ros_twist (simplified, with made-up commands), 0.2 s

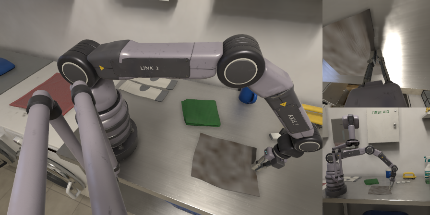R 421 -330 21, -14 13 -98, 71 -67 -19, 3. Camera 14 -426 569, 30 64 -71, 91 -42 0

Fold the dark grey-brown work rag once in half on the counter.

twist: {linear: {x: -0.007, y: 0.003, z: 0.055}, angular: {x: -0.08, y: -0.06, z: 0.00}}
gripper: {position: 0.005}
